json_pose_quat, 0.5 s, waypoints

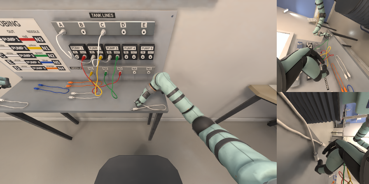R 472 6 885, 34 49 -80, -86 50 -7, 12, tips 14 21 90, 15 55 91, 5 37 61. L 344 443 1149, 45 12 -88, -25 97 0, 0, tips 15 -30 90, 16 -48 92, 6 -37 63. Base. Head 0 43. Camera 136 2 1371, 64 0 -76, 0 -100 0
{"right": {"position": [0.472, 0.006, 0.885], "rotation": [0.287, -0.485, 0.816, 0.129], "gripper": 0.012, "thumb": [0.014, 0.021, 0.090], "index": [0.015, 0.055, 0.091], "middle": [0.005, 0.037, 0.061]}, "left": {"position": [0.344, 0.443, 1.149], "rotation": [0.238, -0.124, 0.963, 0.032], "gripper": 0.000, "thumb": [0.015, -0.030, 0.090], "index": [0.016, -0.048, 0.092], "middle": [0.006, -0.037, 0.063]}, "base": [0.000, 0.000, 0.000], "head": [0.000, 0.749]}

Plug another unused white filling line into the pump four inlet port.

{"right": {"position": [0.474, 0.005, 0.863], "rotation": [0.286, -0.485, 0.817, 0.129], "thumb": [0.014, 0.022, 0.091], "index": [0.014, 0.056, 0.092], "middle": [0.005, 0.037, 0.062]}, "left": {"position": [0.345, 0.443, 1.149], "thumb": [0.015, -0.031, 0.091], "middle": [0.005, -0.036, 0.062]}}
